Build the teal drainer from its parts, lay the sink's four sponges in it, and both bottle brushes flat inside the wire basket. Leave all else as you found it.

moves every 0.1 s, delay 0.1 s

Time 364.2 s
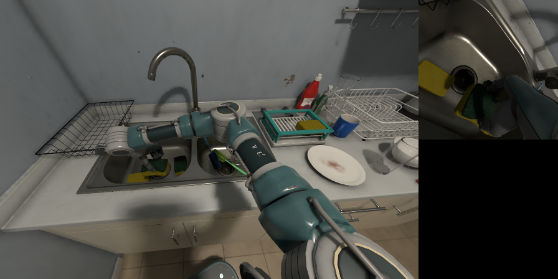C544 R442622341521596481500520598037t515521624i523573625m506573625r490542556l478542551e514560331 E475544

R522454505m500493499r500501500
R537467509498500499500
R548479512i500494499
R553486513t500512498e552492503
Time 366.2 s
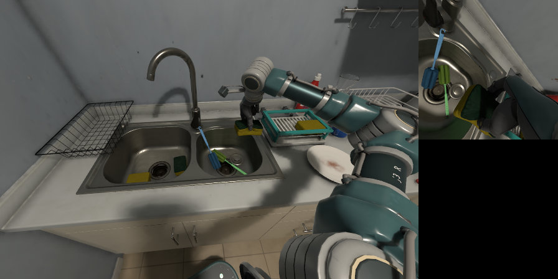C544 R544589366522594473498528596039t515519625i524573626m507572626r490542557l478542551e597551306 E475544

R554490513499499499500t501508499i500496499m500495499r500499503
R554490513t501511498i499494499m500494498r500500501
R553490513t501515498i499493499m499492498r500500499l500500499
R553490512499500499500t501516498i499492499r500501498l500501498
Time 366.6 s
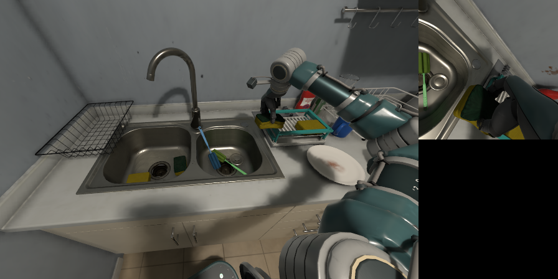C544 R567585372522593472498529596039t515518625i524573625m507572626r490542559l478541554e604552298 E475544

R552491512r500501497
R549493512t501512498i500494499l500501498
R537500509500500500500t500509498i500495499m500494498
R524506505t500507499i500496500m500495499l501499500
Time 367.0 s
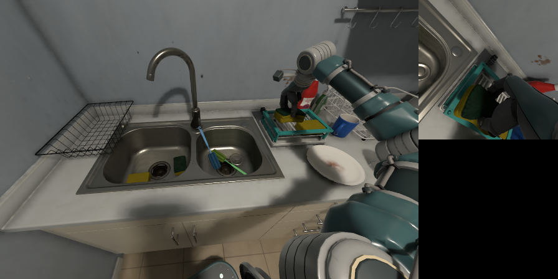C544 R586583376523593471498530595035t515521625i524571626m506571626r490543557l478542552e606553294 E475544

R511506501t500506499m500496499r500499502l501499502
R503502499t500506499i500497499r500499503l501499503
Rt500506499m500496499r500499504l500499503
Rt501506499r500499503l500499503
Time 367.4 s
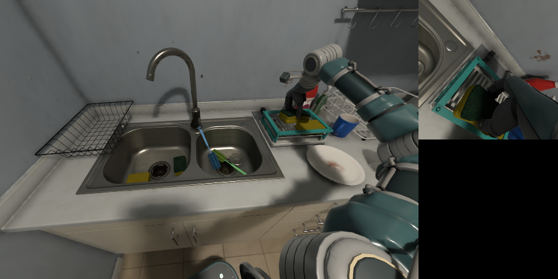C544 R593585378522593471498530595039t514518625i524573626m506571626r490542559l479541554e607553293 E475544

Rr500499503
R499501499t501511499i499494499m500494498r500500501
R499509499t501515498i499493499m500493497r500501499l501500499
R498518499500499500500t501518497i499492499m499491497r500500497l501501498
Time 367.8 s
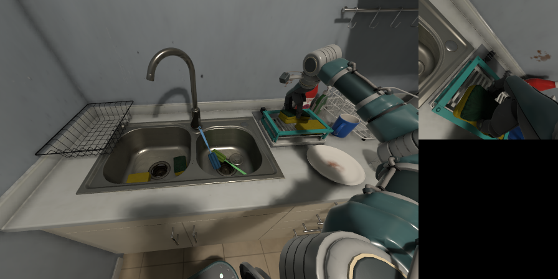C544 R593585378523593471498530595041t515516625i524573625m507572626r490541562l478540556e607553293 E475544

R497523499m499492498r500500497l501501498
R497523500t501513498i499494499m499494498l500501498
R497520500t501509499i500496499m500495499r500501498l500500498
R498516499t500507499m500496499l500500499
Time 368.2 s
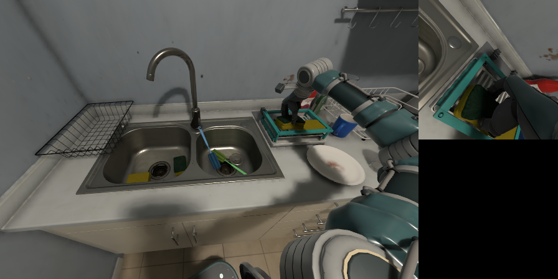C544 R592595378523593471497531595035t515520624i524571626m506570626r490541559l479541553e607554292 E475544

R498512499t500502500i500502500m500502500r500500501l500500501
R499508499t500491501i500512501m500513500r500498503l501498503
Rt500484500i500518500m500519499r500499506l500498505
Rt501486499i500516499m500516498l500499504
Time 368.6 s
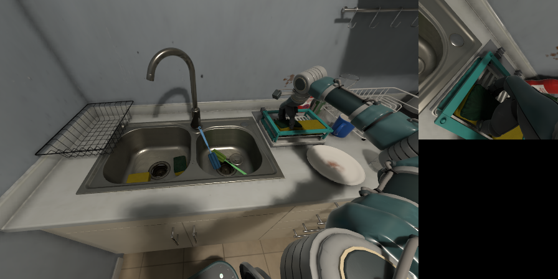C544 R592600379523593471497530595054t515512626i524581626m507581627r491540560l479539555e608555291 E475544

R499499498t501489498i499511498m500511498r499500504l500500503
Rt500496499i500503499m500504499
Rt500499500m500500501r500500502l500500502
Rt500501501m500499501
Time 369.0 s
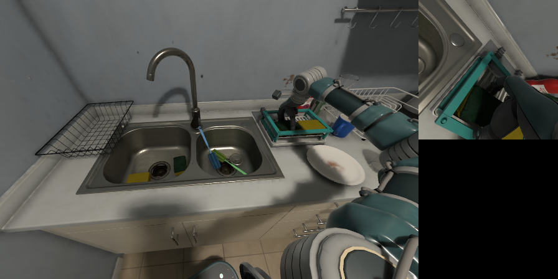C544 R591600378523593471497530595078t515500624i524593625m507593625r490540566l478539559e608555291 E475544

Rt500501500
Rm500499500
R500498499
R500491499
R499483499
R498475498501503501500
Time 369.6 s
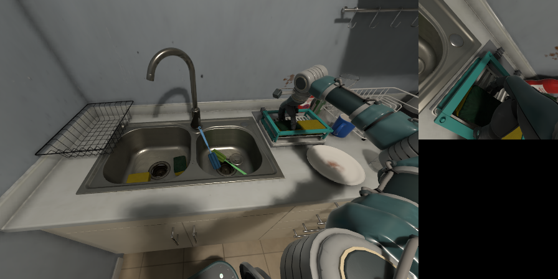C544 R592598379523593471497530595077t515501624i524593625m507592626r490541566l478539560e608555291 E475544

R494471496502507501500
R484474492504512502500
R473480488506516502500t500498501i500501501m500502500
R466490485506518502500i500502501m500503500
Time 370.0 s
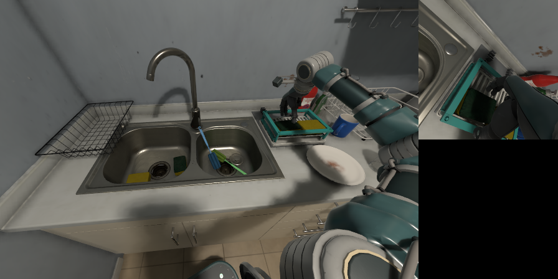C544 R587588377517595473508526596077t515501624i524593625m507592626r490541566l478539560e607554292 E475544

R463499483506519502500t500498500
R462504483506519501500
R462504483506519501500
R462504483506518501500
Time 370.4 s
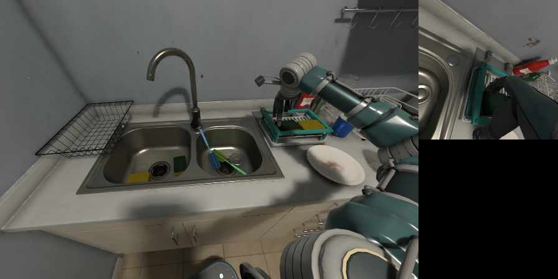C544 R572587371509597478534518592082t515499625i524595626m507595626r490541566l478539560e607554292 E475544

R462505483507518500500
R462505483507519499500
R461505483506519499500
R461504484506518499500e480497523
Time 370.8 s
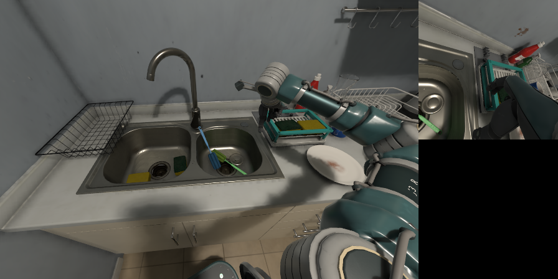C544 R556590365505599486557508582082t515498624i524595626m507595626r490541566l478539560e604554298 E475544

R462504484506518499500e477495525
R465504485505517499500e476492524
R467504486504515499500e475481522
R467503487505515498500e472468521
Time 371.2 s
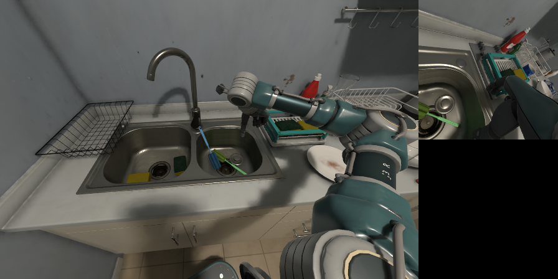C544 R542592360504600493574502568082t515498624i524595626m507595626r490541566l478539560e595552309 E475544

R464503488505517497500e463461523
R461504490505518496500e455463524
R460505493505519496500e446469524
R459505496505519496500e443475521
